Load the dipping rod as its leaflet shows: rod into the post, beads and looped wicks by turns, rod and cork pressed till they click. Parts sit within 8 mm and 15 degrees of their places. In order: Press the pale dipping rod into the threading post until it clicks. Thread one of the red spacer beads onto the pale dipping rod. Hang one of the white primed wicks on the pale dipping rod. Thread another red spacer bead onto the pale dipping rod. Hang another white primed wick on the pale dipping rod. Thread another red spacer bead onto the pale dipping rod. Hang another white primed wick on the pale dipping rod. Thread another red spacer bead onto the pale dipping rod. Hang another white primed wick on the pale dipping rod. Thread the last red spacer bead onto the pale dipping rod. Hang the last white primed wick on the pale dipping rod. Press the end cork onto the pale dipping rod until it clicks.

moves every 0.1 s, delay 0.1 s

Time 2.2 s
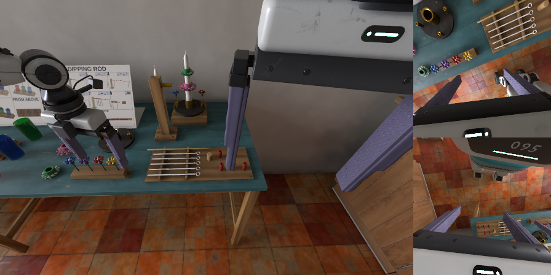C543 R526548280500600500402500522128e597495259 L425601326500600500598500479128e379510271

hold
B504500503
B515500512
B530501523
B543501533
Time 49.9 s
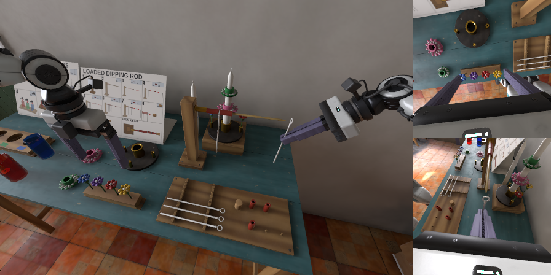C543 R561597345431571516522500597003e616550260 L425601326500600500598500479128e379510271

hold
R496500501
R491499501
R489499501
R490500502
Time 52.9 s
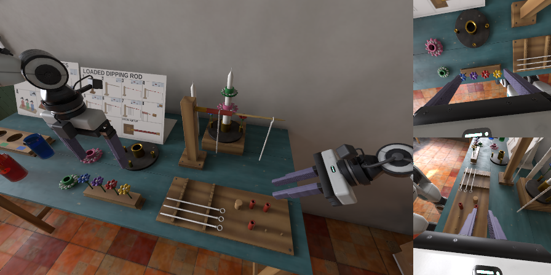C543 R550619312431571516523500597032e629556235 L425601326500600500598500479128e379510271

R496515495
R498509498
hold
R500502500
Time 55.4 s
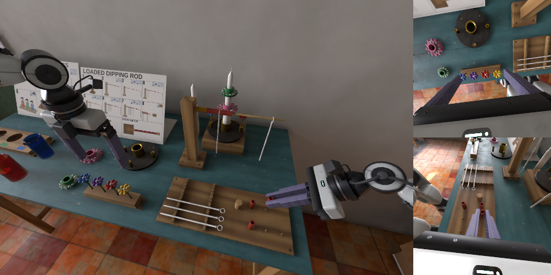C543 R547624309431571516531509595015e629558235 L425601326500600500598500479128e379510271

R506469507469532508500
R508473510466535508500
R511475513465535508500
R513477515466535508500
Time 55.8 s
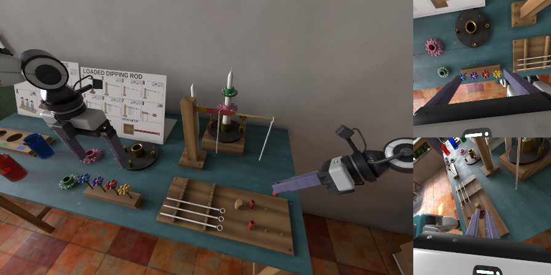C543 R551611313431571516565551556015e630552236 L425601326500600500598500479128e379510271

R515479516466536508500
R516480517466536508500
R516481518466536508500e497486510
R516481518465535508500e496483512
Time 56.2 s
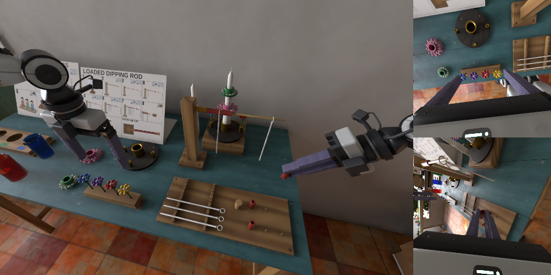C543 R557602320431571516569571484015e630546239 L425601326500600500598500479128e379510271

R516481517465535508500
R516481517466536508500
R515481518466536507500
R516481518466535508500
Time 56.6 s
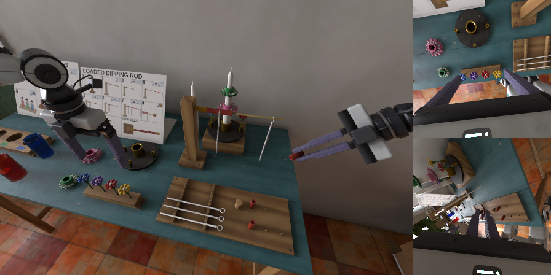C543 R564593328431571516533551421015e628540243 L425600326500600500598500479128e379510271

R515481518467534508500
R515479520471530506500
R513477523477524505500
R505481522487514503500
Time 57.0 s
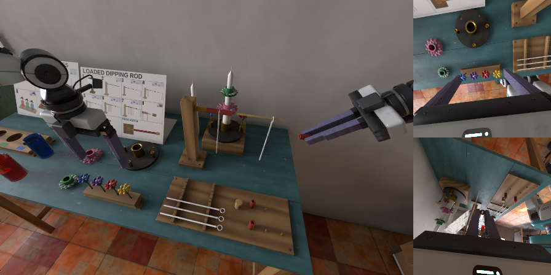C543 R571584337431571516486508401015e624534250 L425600326500600500598500479128e379510271

R497486518
R494492511499501500500
R494497506
R496500503
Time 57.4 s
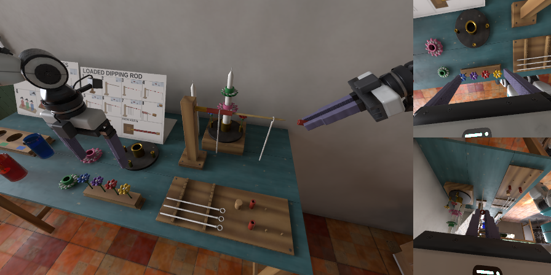C543 R570579343431571516477500403015e619531257 L425601326500600500598500479128e379510271

R498500501
hold
hold
R495500501
R490500502
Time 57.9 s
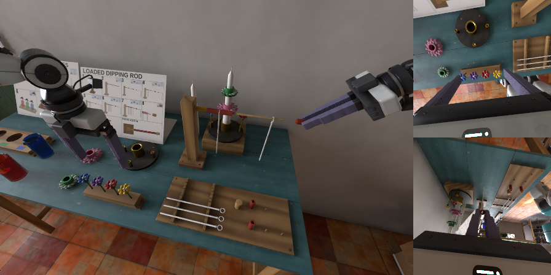C543 R569579344431571516477500403015e618531258 L425601326500600500598500479128e379510271

R488500502
R488499503
R489499503
R489500502
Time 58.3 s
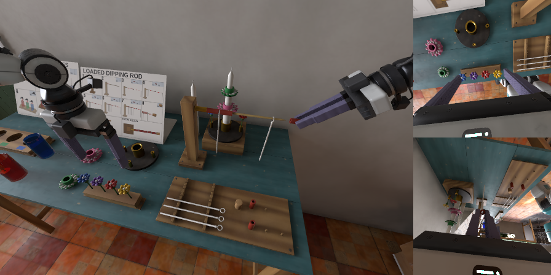C543 R565578345431571516477500403015e617531259 L425601326500600500598500479128e379510271

R489500502
R489500503
R488500503
R487500503
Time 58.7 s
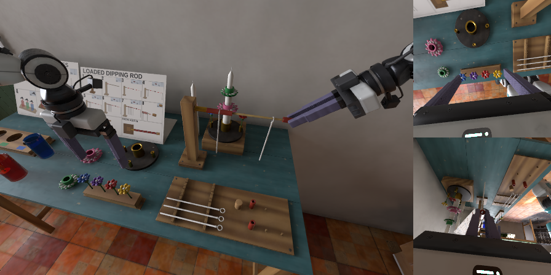C543 R560578346431571516478500403015e616531260 L425601326500600500598500479128e379510271

R486500503
R484500504
R481500505
R477500506
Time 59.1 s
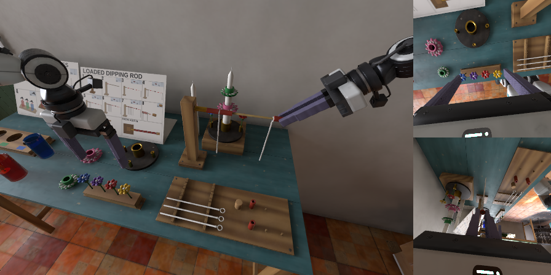C543 R553578347431571516478500403015e613530263 L425601326500600500598500479128e379510271

R471500507
R467500508
R466500508e484494513
R468500508
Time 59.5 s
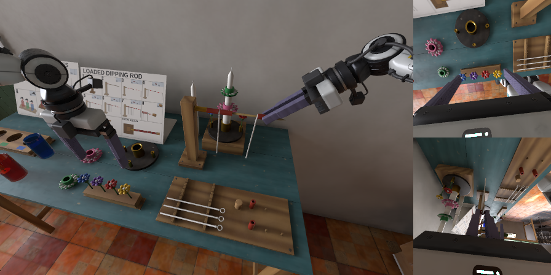C543 R541578350431571516478500403015e608530267 L425601326500600500598500479128e379510271

R472500507
R477500505
R484500504
R489500503500500500511
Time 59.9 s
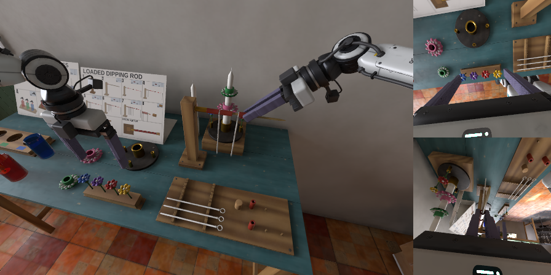C543 R530579353431571516478500403015e602528272 L425601326500600500598500479128e379510271

hold
hold
R500500500
hold
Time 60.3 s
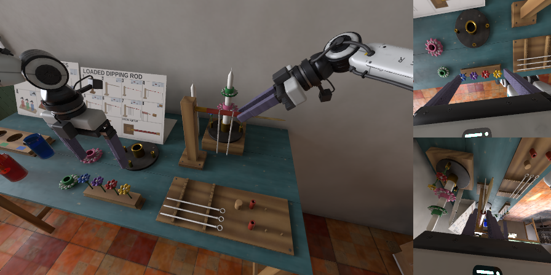C543 R526579354431571516478500403026e600528273 L425601326500600500598500479128e379510271

hold
R501490498
R501481494
R497480482
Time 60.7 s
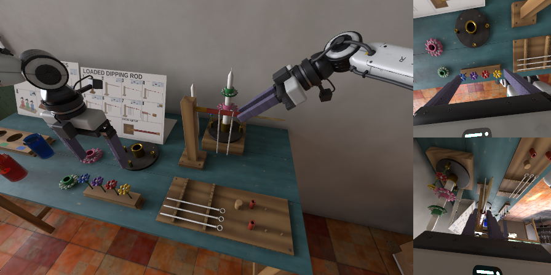C543 R526577353431571516478500403026e600528273 L425601326500600500598500479128e379510271

R491487470
R486496462
R482505458500500500488
R480513457
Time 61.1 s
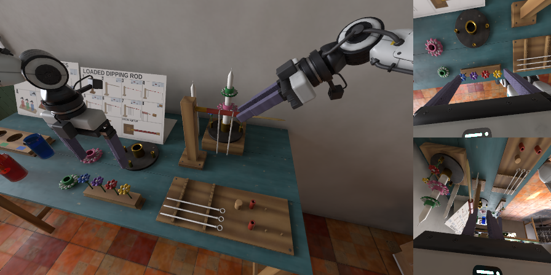C543 R522572342431571516477500403026e607522266 L425601326500600500598500479128e379510271

R479519460
R479527466
R480534471
R480539478
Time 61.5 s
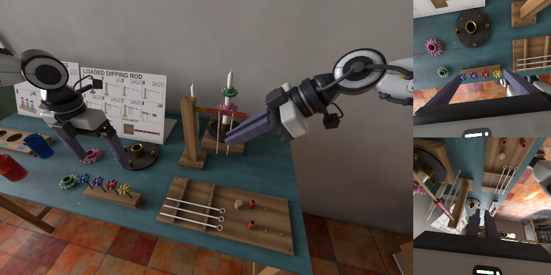C543 R514578326432571517477501403014e612521261 L425601326500600500598500479128e379510271

R481542483
R482543486
R482544487
R482544488
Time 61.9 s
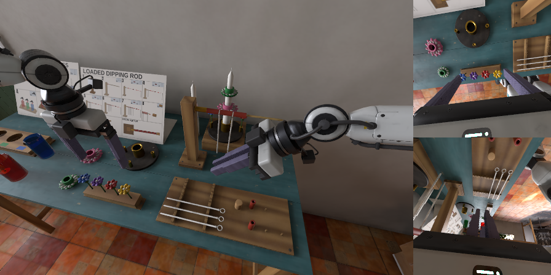C543 R505598316431571516477500403014e609524265 L425601326500600500598500479128e379510271

R484544489
R486542491
R489538495
R492531497
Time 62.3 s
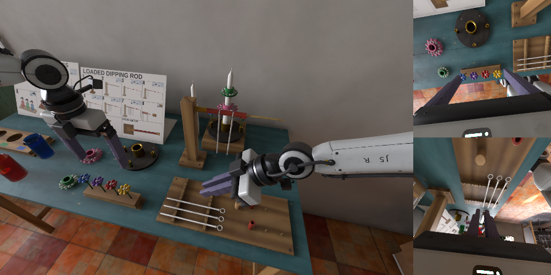C543 R497617311431571516478500403014e601529273 L425601326500600500598500479128e379510271

R495523499
R497515500
R499510501
R500505501
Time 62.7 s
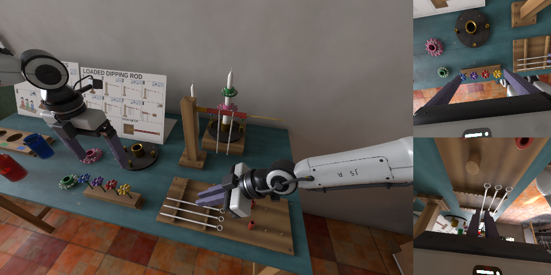C543 R494628310431571516477500403014e596534277 L425601326500600500598500479128e379510271

hold
R500500500
hold
hold
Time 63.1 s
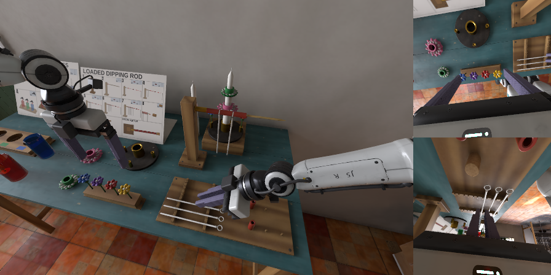C543 R494630311431571516477500403014e595535277 L425601326500600500598500479128e379510271

hold
R500509500
R500518500
R500520500
